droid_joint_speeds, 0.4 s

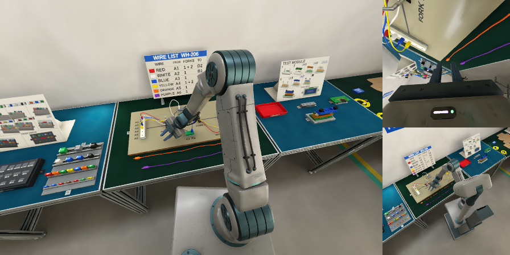R joints -14 38 10 117 68 42 2, 437 316 967, -17 68 -71, -69 -60 -41, 22. Torso joints 600. Base. Camera -1 152 1605, 62 2 -78, 3 -100 0

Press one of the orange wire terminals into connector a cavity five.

[-0.17, 0.17, 0.15, 0.03, 0.45, -0.20, 0.43, 0.80, 0.000, 0.000, 0.000, 0.000]
